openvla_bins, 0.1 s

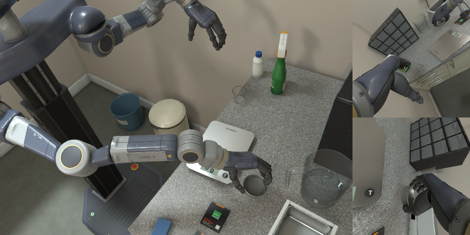R 220 190 841, 43 84 33, 87 -48 9, 57, tips 15 12 124, 21 85 125, 3 83 125, -12 79 122, -28 81 109. L 98 -264 1017, 17 64 75, -78 -38 50, 96, tips 15 12 123, 21 -106 124, 4 -106 125, -13 -107 122, -28 -104 102. Camera 1767, -17 -64 -75

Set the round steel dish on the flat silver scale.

123 121 134 127 129 127 113 128 128 128 128 128 128 128 128 128 128 128 128 128 128 128 128 128 128 128 128 128 255 128 128 128 128 128 128 128 128 128 128 128 128 128 128 128
